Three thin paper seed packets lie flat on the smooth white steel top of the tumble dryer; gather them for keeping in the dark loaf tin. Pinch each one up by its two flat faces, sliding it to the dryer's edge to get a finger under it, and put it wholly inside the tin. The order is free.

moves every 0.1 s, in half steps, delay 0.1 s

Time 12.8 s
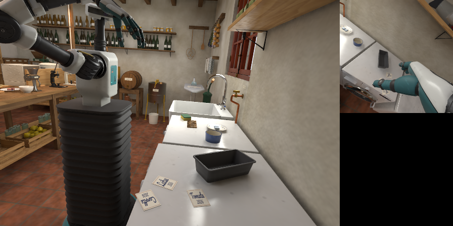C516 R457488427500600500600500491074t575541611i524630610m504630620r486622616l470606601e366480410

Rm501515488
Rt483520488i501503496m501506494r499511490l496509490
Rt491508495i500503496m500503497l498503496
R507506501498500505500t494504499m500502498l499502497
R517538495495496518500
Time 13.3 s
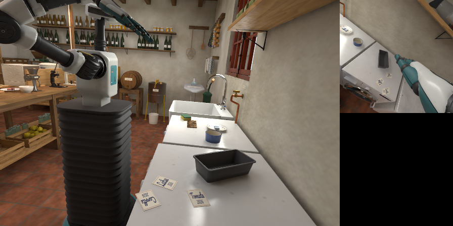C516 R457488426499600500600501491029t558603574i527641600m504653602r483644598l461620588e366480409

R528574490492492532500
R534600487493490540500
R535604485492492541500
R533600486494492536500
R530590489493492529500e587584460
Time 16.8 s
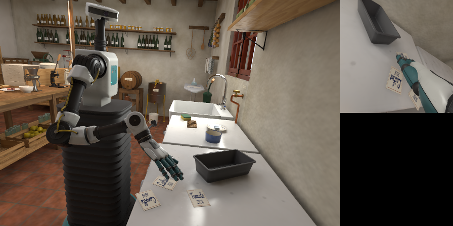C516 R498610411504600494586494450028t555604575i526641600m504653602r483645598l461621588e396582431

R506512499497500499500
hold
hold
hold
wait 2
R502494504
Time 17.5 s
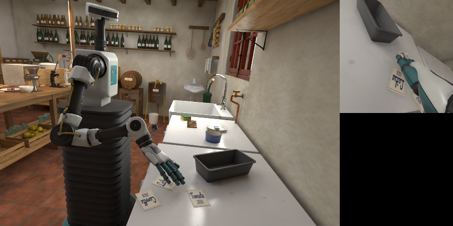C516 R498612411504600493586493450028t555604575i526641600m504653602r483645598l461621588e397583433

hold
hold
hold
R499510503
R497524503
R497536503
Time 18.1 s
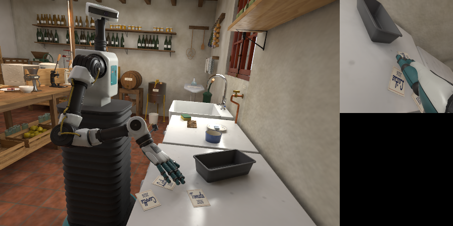C516 R499612411504600493586493450028t555604575i526641600m504653602r483645598l461621588e397583434

R496536502502500499500
R498534501
R498530501
R499522503
hold
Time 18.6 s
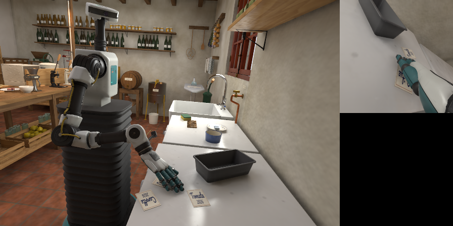C516 R498620411506600493586492450030t555604575i526642599m504655600r483645598l461621588e395585437

Rm500497504r499500499
Ri501500498
R498510501m501496505
R498508501i502500498
R500504500i502500498r500500501
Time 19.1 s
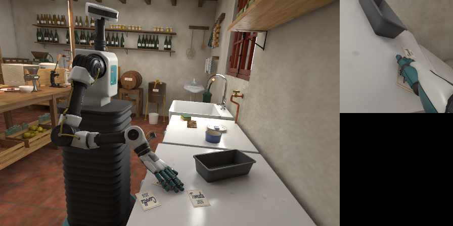C516 R498621411508599492586489450031t555604575i526644597m504656599r482645597l461621588e394586438

R494504507i502500498m500495506
R483504516i501500497
R467504530i501501496m500494506
R448504540r500500499
R435504546i501500497m501492509
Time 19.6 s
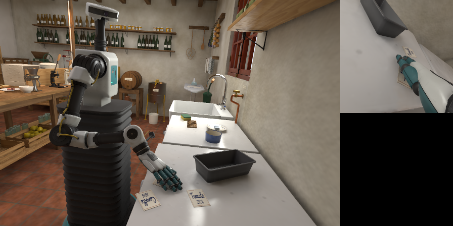C516 R495621413507600493586491450032t555604575i527644595m504657598r482646597l461621588e392586438

R428504545i499499502m501493508r501499500
R434504540i499498504r501499501
R448504531i499499504m501492509
R467504523m500492509r500500501
Ri500501500m500492510
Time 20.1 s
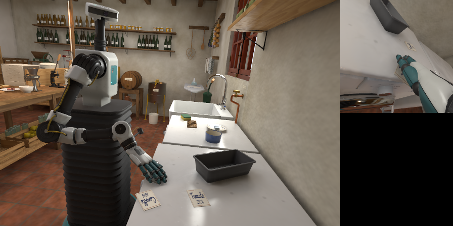C516 R480620423506600492586491450032t555604575i527645594m505656599r483645597l461621588e375583442

R495494504i500499502m500491510
R502472499i500497503m500490511
R505450498i500497503m500491510
R508436499i500499501m500493507
R508444499m500503497
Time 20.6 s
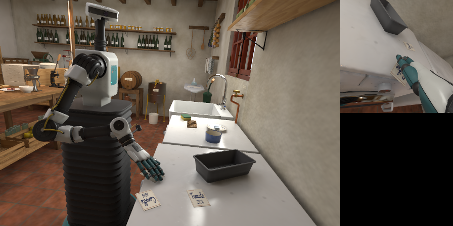C516 R479614423505600493586492450026t555604575i527643597m505647609r483645597l461621588e376579435

R505468502m500506494
Rm500507493
hold
hold
Rm500501499
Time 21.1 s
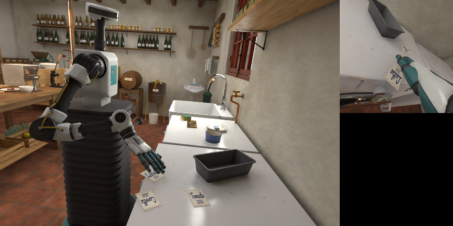C516 R480609423504600494586493450029t555604575i527643597m505653603r483645597l461621588e378578431

hold
R503498501m500500499
hold
R503498501
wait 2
R514502477500508500500
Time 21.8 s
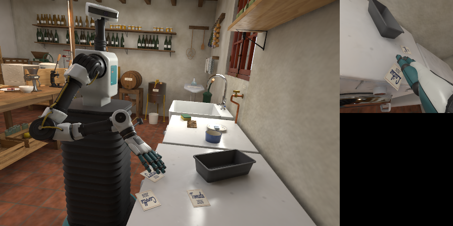C516 R480609423504600494586493450029t555604575i527643597m505653601r483645597l461621588e378578431

R525504452500516500500
R527504447500518500500
R520502456500514500500
R514500463500512500500
R512498462500512500500
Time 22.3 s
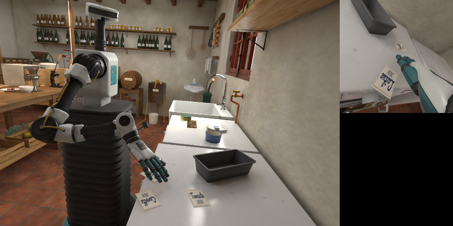C516 R485610412504600494580494441029t555604575i527643597m505653601r483645597l461621588e383576426

R511500460500514500500
R509498457498514501500
R509498455498514501500
R505498456498514501500
R505498461500512500500
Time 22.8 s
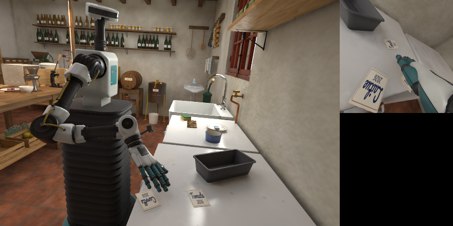C516 R487611402502600494573494432029t555604575i527643597m505653601r483645597l461621588e387572421

R503496462499512498500
R498496455497514499500
R496496451498516501500
R497498464498510501500
hold
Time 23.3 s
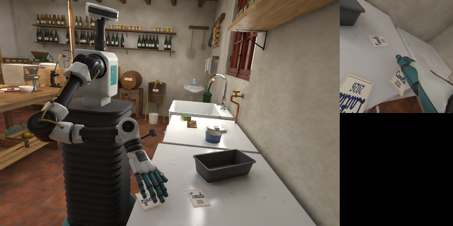C516 R487611391502600493564493424029t555604575i527643597m505653601r483645597l461621588e389567416

hold
hold
hold
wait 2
R499496503
hold
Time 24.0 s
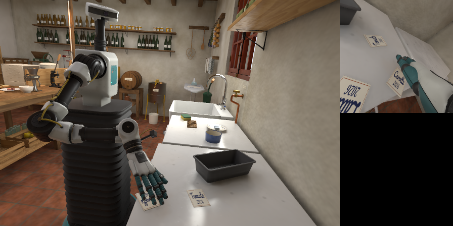C516 R487611390502600492564493424029t555604575i527643597m505653601r483645597l461621588e389566415

hold
hold
R501510502
R501524502
R499536503500502500500
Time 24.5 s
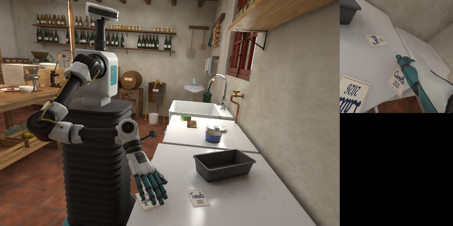C516 R487613390502600492564493424029t555604575i527643597m505653601r483645597l461621588e389568416

R499540503
R500538504
R500530504
R492518512m500499501
R484510522m500499502
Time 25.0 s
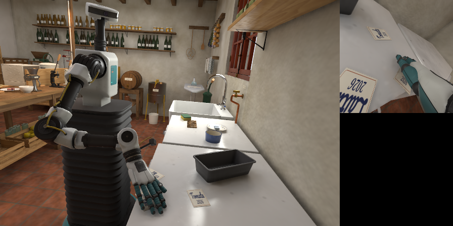C516 R487620390503600491563492423031t555604575i527644596m504656599r483645597l461621588e389574422

R472506536i500499501m500499502
R465504544i500498502m500495506
R466504541m500495506
R473502534i500497503m501495507r500498502
Ri500497503m501495507
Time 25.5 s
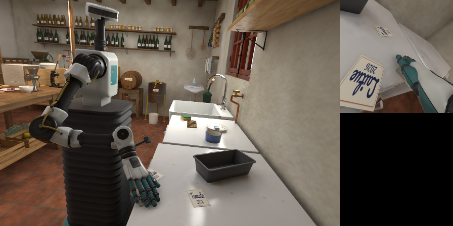C516 R480621398503600491564491423032t555604575i527645595m504657597r483646596l460621587e382574425

R493500510m501494508
R501482502i500497504m500492509
R502460499m500492509l499502497
R504434494494500496500i500499502m500492508
R506424493484500489500i500501499m500500499
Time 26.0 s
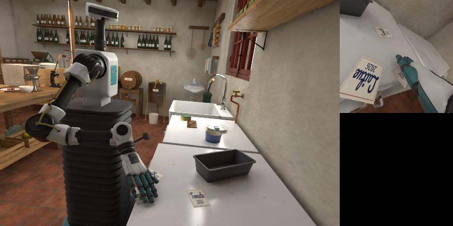C516 R479616399503600491563492423027t555604575i527642599m505650606r483644598l460621587e381571422

R505444498486498489500i500502498m500504496r500501500
Rm500505495
Rm500503497
Rr500500499
Rr500501498
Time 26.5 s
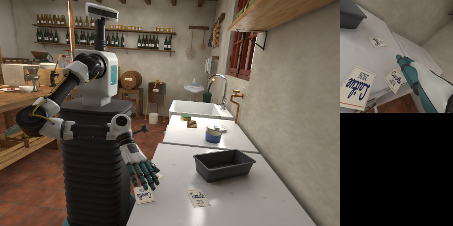C516 R480607397509598485563483425030t555604575i527644597m505653602r483645598l460621588e380562414

Rr500500499
Rl500501498
Rt511492504i499495505m500498502r500499502
Rt523467520i497484515m500489510r501494507l501500500
Rt515437538i496476520m499475518r502487512l503497504
Rt481414545i495469521m499462519r504473519l507493508
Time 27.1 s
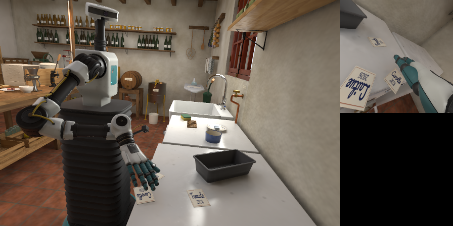C516 R480607397509598485563483425038t572587585i525634607m505647608r483642601l461620589e380562414

Rt441413531i497478513m500466513r504475516l510486512
Rt448442513i498485507m500478505r503482510l508489509
Rt465469499r501486506l505492505
hold
R508496503500498500500t493506500i500496500m500493500r500488502l501495503
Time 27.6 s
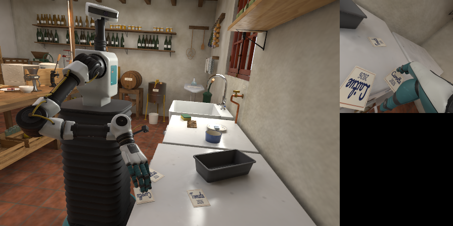C516 R480607397509598485563483425096t522492624i521603625m504608625r487613620l471605601e380562414

R536486508499480492500t497515501i500490500m500487501r500486500l501492505
R567476512497462484500t498515501m500487501
R583468520497448479500t499511500m500487501r500489500
R582468527500444476500t499511500i500493499m500488500r500487500l500492503
R571472537504446474500t500511500i500489500m500488500r500487500l500491503
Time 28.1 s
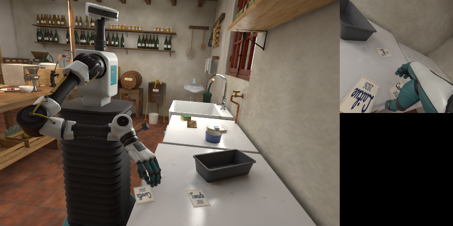C516 R490604399519597486576476439073t515505625i521592626m504593626r487594621l472596606e382561412

R554480539507452475500t500511500i500489500m500488500r500488500l500491502
R537486539510462478500t500510500i500489500m500488500r500488500l500486501
R524490535511468480500i500490500m500494500r500495500l500488500
R517492538513468479500t500502500i500495500m500495500r500495500l500491500
R512494543516464478500r500497500
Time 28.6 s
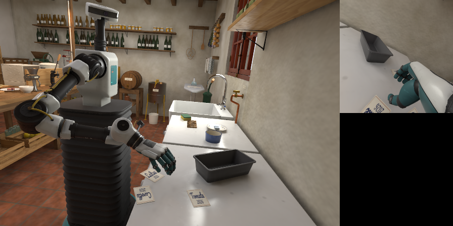C516 R503599409541591505588462470039t515520625i521575626m504575626r487576622l472577609e383555408

R505494546520464476500t501505499i500497499m500496499
R497494543520468476500t500500499i500499500m500499500
R489494535519474479500t500501500i500499500
R486494528518478481500m500501500
R480494524518478481500
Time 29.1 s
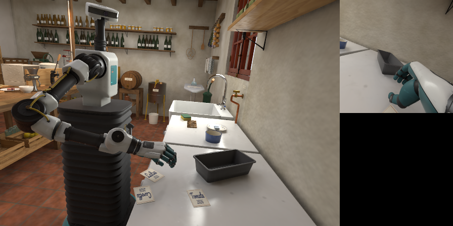C516 R504598419552581528586450486036t515522624i521573625m504572626r487573622l472575609e381555409

R471494524520478476500
R462494519519480474500
R459492511519484474500
R463492505516488476500
R465494500512492477500
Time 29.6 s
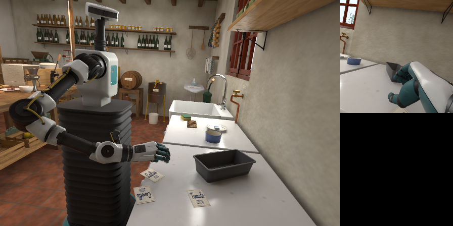C516 R497597424559564549577436490036t515521625i521573625m504572625r487573622l472575609e377555410

R456496493510496474500
R445498485511500469500
R441504476507506466500
R445506469502512469500
R451510467496516471500
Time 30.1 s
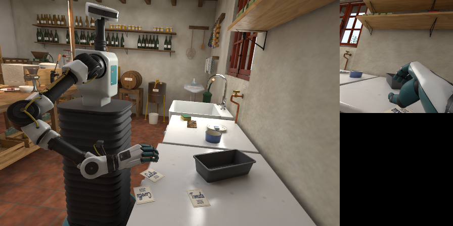C516 R486596421571543556560421486036t515521625i521573625m504573625r487573622l472575609e372558414

R454514465491520475500
R449530453482532475500
R442542438471546473500
R441556430463558479500
R447560434461560486500
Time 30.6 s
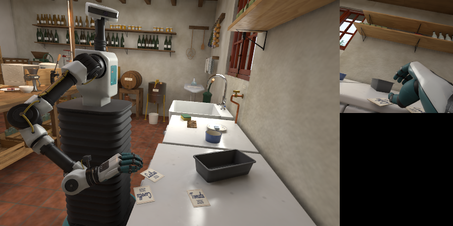C516 R474601409590530533536408484036t515522625i521573625m504573625r487573622l472575609e366563421

R456554449466552493500
R466544462473540499500
R480524480483524501500
R494508492
hold
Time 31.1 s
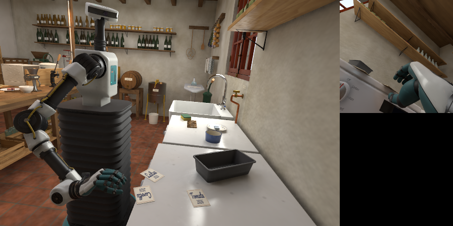C516 R464613395596526490526403497036t515522625i521573625m504573625r487573622l472575609e364570430

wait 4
R503496503
hold
hold
hold
R517496499t500506500i500495500m500495500r500495500l500496500
R533496496
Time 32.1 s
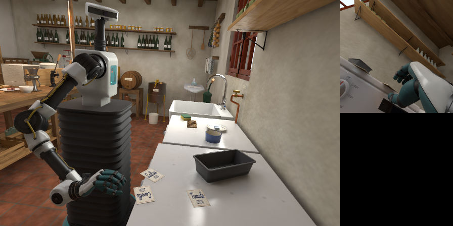C516 R464613395596526489526403497036t515522625i521573625m504573625r487573622l472575609e365570430

R548496494i501495500m500495500r500495500l500496500
R552498495t500505500i501495500m500495500r500495500l500495500
R550498495t500504500i500495500m500495500r500495500l500495500
R542498497t500505500i500495500m500495500r500495500l500495500
R525498498t500504500i500495500m500495500r500495500l500494500
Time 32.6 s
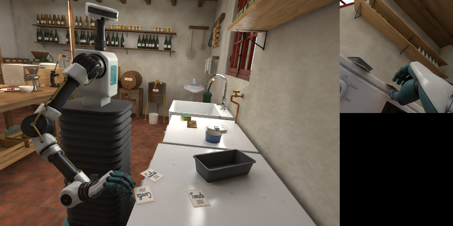C516 R474613393596526489526403497021t515529625i521565625m504565625r487565622l472568610e371574431

Rt500505500i500495500m500495500r500495500l500494500
Rt500505500i500495500m500495500r500495500l500494500
Rt500505500i500494500m500495500r500495500l500494500
Rt500505500i500494500m500495500r500495500l501494500
Rt500505500i500494500m500495500r500495500l501494500
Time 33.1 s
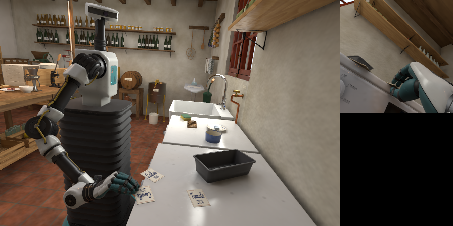C516 R477613393596526489526403497006t515536625i521558626m504557625r487557622l472559610e374576431

Rt500505500i500495500m500495500r500495500
Rt500504498i500497498m500499499r500495500l500495500
Rt501510496i499494497m500498498
Rt501516493i499491496m500496497
Rt502517493i499491496
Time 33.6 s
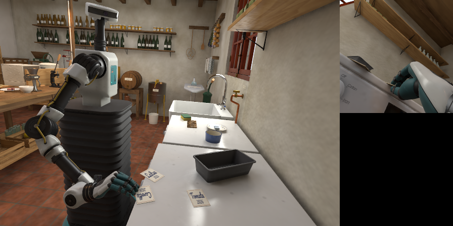C516 R477613393596526489526403497000t515540624i521554625m504554625r487551622l472551610e374576431

Ri499490496m501495498r501496498
hold
R501490502
R499478503
R506458499
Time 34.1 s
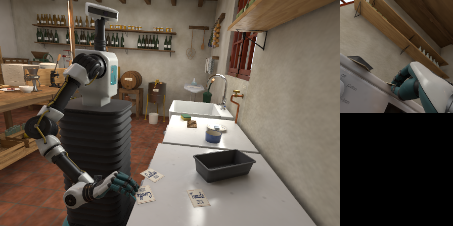C516 R477613393596526489526403497000t516541624i521554625m505553625r487550622l472550610e373576431

R519440494
R541428499t501515494r500499500
R562432517498496501500
R567442529496494502500
R560458533496494502500
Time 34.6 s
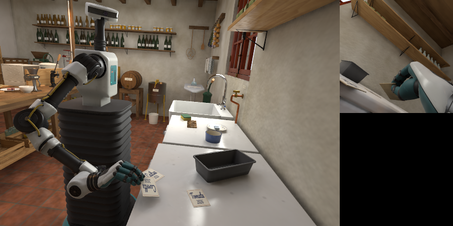C516 R483600393596526490526403498000t516542623i521554626m505553625r488548621l472550610e371566422

R553468531496494502500
R552474534496494502500
R558470538495494502500
R566468541493494503500
R565468539492494506500
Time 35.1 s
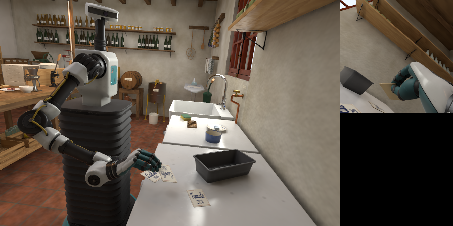C516 R497592402596527494527404502000t515542623i521554626m505553625r488548621l472550610e376569422

R555474531493496505500
R549476527493496505500
R553474527494498507500
R559472529492498508500
R555474526493498510500t501513495i499489496m500495497
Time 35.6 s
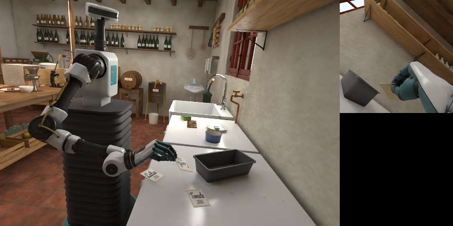C516 R513586410595531495532406509000t515542623i521554626m505554625r488548621l472550610e385575425

R549478522495500509500
R547480519497500508500
R547482519498500510500
R550482520499500512500
R547484517499502512500e540512511
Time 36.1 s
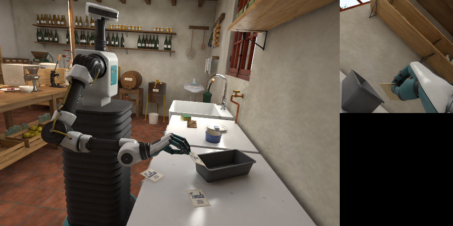C516 R525582415592538494539409513000t515542623i521554626m504553625r488548621l472550610e395581430

R539488514500502511500e532506503
R535488515502500510500
R544486520503500512500
R550484524504500514500
R545486524506500513500
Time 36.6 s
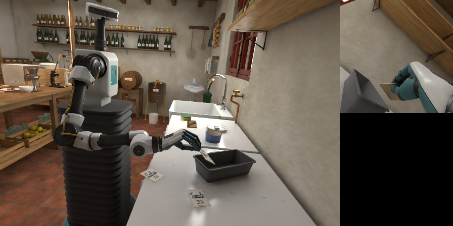C516 R535580419588547494547413512000t515542623i521554626m504553625r488548621l472550610e405584434

R542484525508498514500
R549480533511498515500
R558474542514496516500
R558472549515494515500
R545474543513494514500
